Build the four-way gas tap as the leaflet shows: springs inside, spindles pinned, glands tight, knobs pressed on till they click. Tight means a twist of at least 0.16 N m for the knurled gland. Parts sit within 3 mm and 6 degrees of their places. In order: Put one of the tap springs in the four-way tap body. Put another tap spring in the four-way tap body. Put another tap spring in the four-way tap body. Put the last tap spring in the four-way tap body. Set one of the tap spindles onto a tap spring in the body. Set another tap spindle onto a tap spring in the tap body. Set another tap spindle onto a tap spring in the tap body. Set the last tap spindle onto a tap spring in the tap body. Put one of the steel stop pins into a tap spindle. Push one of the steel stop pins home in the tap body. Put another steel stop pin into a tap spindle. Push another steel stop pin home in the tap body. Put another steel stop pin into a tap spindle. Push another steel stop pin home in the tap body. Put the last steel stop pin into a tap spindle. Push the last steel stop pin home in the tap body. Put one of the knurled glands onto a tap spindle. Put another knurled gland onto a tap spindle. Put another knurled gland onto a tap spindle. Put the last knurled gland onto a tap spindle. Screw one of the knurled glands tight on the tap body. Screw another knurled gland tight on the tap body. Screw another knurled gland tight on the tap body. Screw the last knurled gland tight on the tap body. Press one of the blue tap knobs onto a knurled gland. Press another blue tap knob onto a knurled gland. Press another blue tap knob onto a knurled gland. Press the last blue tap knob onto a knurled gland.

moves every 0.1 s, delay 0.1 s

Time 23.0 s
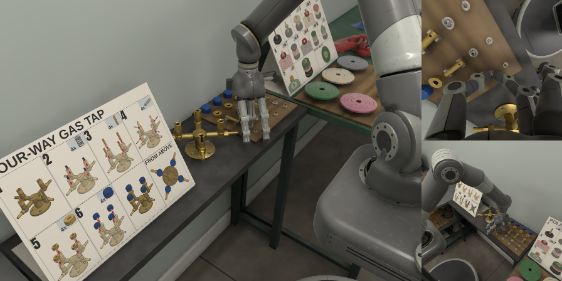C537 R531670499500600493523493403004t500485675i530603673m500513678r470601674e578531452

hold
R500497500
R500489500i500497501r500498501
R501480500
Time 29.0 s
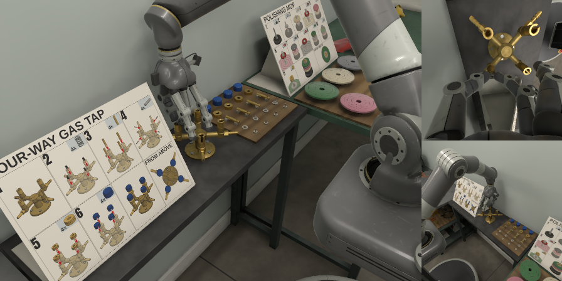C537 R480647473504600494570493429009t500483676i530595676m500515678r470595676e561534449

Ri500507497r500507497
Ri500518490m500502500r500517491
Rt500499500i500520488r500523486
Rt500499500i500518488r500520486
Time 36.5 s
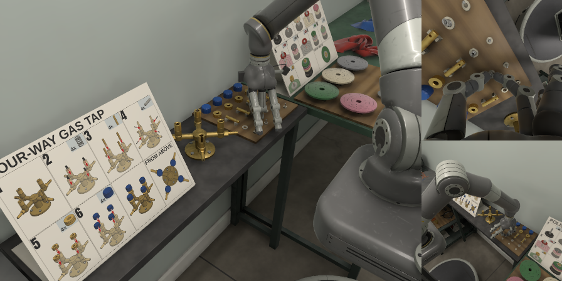C537 R541670512500600493523493403005t500485675i530617663m500513677r470616664e590537460

Ri500492505r500492505
Ri500492505r500492505
R500495500i500492505r500492505
R500486500i500492505r500492505
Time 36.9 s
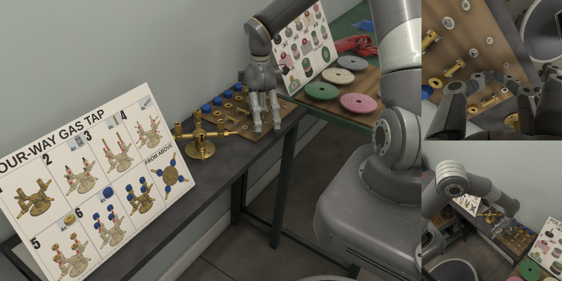C537 R541670512500600493523493403004t500486675i530607670m500513677r470607670e591537460

R499476498i500492505r500492505
R497467496
R492466490
R485471481
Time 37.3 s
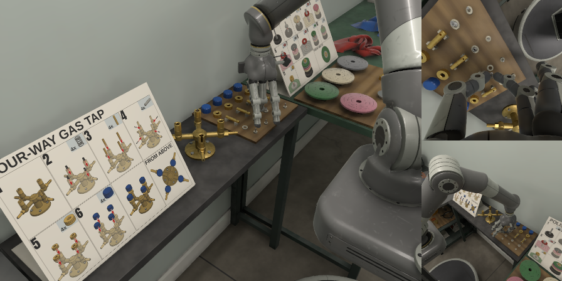C537 R540658511500600494523494403004t500486675i530599675m500513677r470599675e591530453

R480475475499500499500
R480476474
R480477474
R478480472
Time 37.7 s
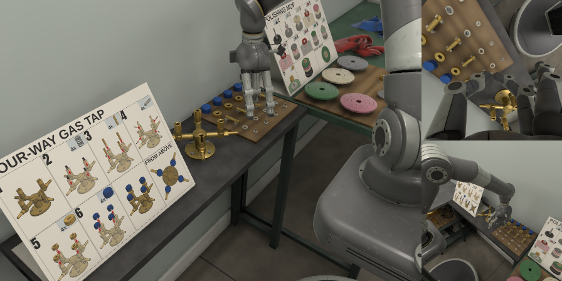C537 R531647500501600493522493403004t500486675i530598675m500513677r470598675e588523444

R476485471
R474489470
R474494469
R473497469
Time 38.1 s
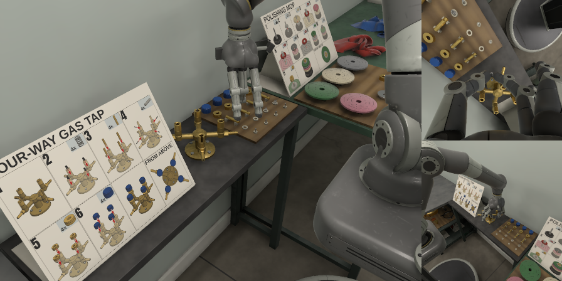C537 R520640486501600493522493403004t500486675i530598675m500513677r470598675e584519438

R472499469
R473500469
R473500469
R473499469
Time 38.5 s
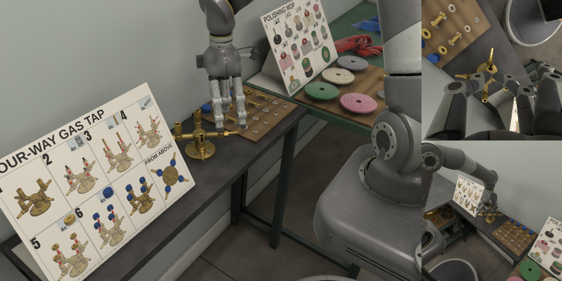C537 R508640472501600493522493403004t500486675i530598675m500513677r470598675e579519435

R476501472
R481504477
R487508485
R494512492
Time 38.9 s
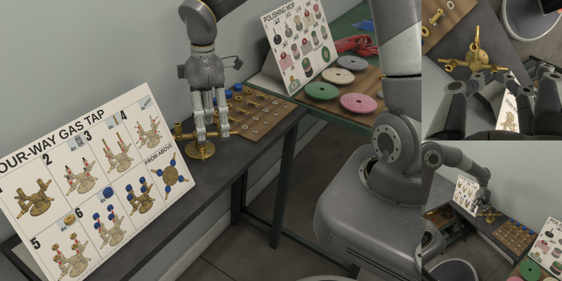C537 R498641461501600493522493403004t500486675i530598675m500513677r470598675e573520434

R498510497
R500504499
hold
R500500500
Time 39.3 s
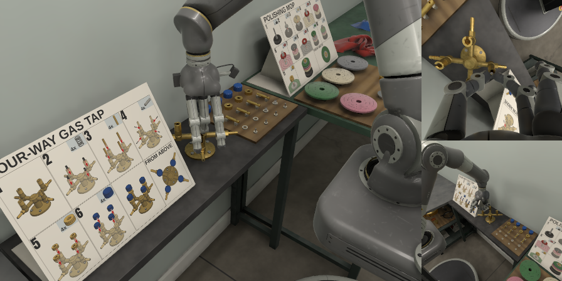C537 R497645459501600493522493403004t500486675i530598675m500513677r470598675e572520435

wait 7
R500501500
R501502500
R501503499
R501504499501500501500
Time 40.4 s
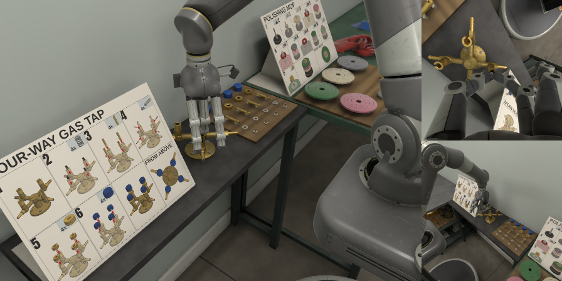C537 R497645459501600493523493403004t500486675i530598675m500513677r470598675e572521435

R500504500
R500503500500500500500
R500503500
R500503500
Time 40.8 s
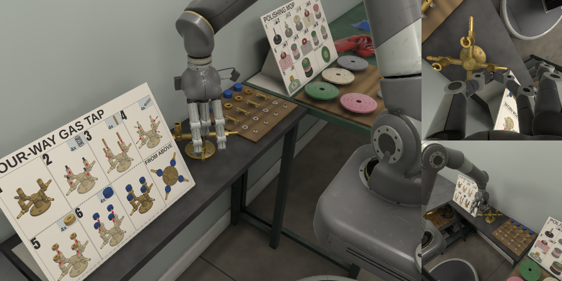C537 R497647459501600493523493403004t500486675i530598675m500513677r470598675e572521436

hold
R500501500
hold
hold
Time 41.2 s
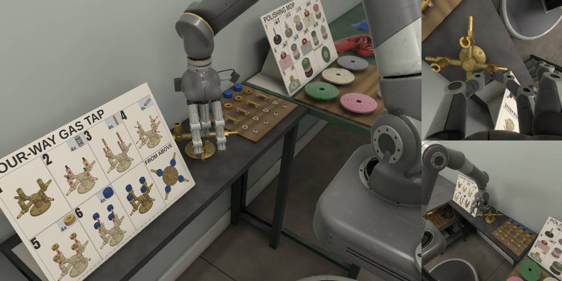C537 R497648459501600493523493403004t500486675i530598675m500513677r470598675e572521436

hold
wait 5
Rt500503499m500495499
Rt500501500m500499500
Rt500499500m500501500
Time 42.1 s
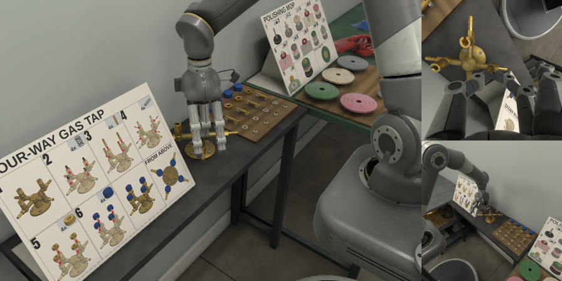C537 R497648459501600493523494403005t500485676i530598675m500514678r470598675e572521436

Rt500497500m500502500
Rt500497500m500503500
Rt500497500
Rt500497500i500506497m500501500r500506497
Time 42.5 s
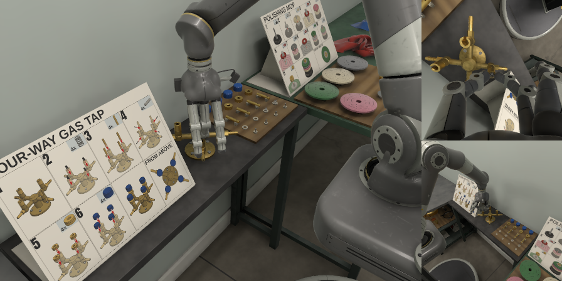C537 R497648459501600493523494403011t500483676i530598675m500517678r470598675e572521436

Ri500515491r500515491
Rt500498500i500519487m500501500r500516490
Ri500517488r500514491
Ri500512491r500512491
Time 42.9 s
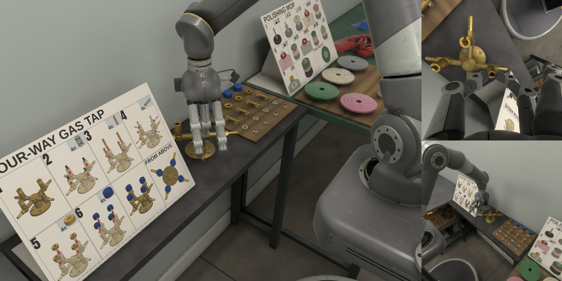C537 R497648459501600493523493403014t500480676i530615665m500518678r470613666e572521436

Ri500508493r500510491
Ri500505496r500508493
R500496500
R500488500i500505496
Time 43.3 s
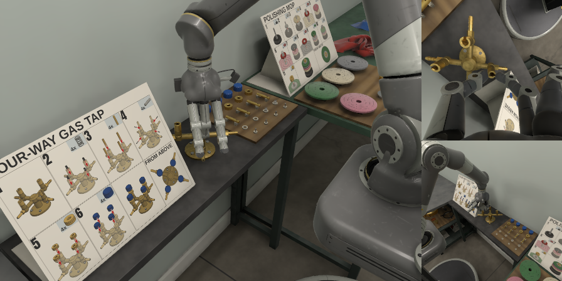C537 R497647459501600493523493403015t500480676i530622660m500518678r470624658e572521436

R503483504
R509483511i500502498
R516487519
R523495526
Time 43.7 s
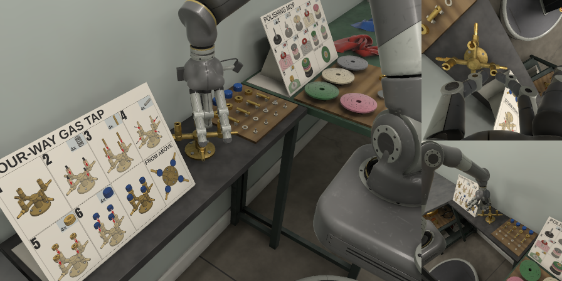C537 R501640464500600494523494403015t500480676i530625657m500518678r470625657e576518433

R526500530
R527502531
R526501530
R526501530
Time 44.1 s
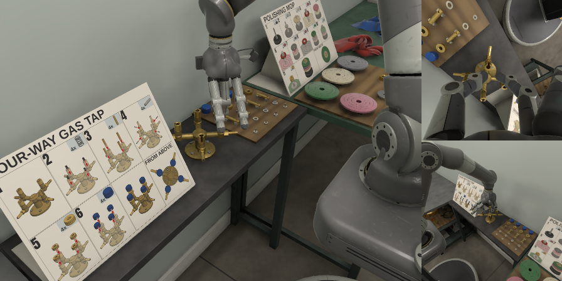C537 R513640477500600493523493403015t500480676i530625657m500518678r470625657e582519435

R527502531
R527503531
R526504530
R525507530
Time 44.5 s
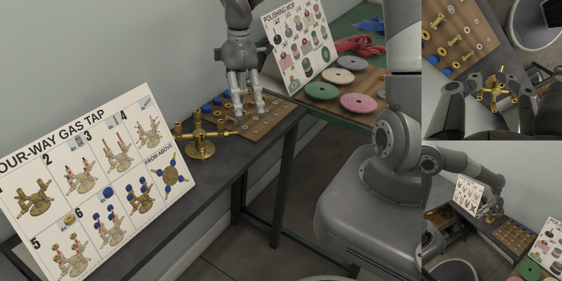C537 R525642491500600493523493403015t500480676i530625657m500518678r470625657e587520440

R525508531
R525510531e512510517
R524510531
R523510531
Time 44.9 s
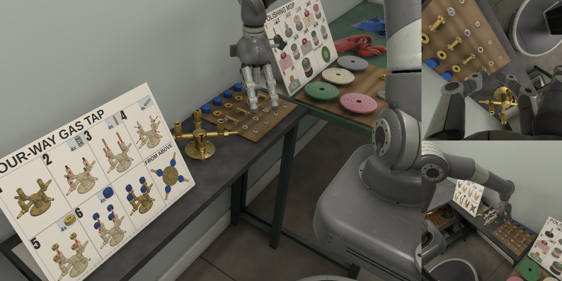C537 R536646505500600493523493403015t500480676i530625657m500518678r470625657e591525447

R522511530
R522513529
R521517527e512517519
R518524524
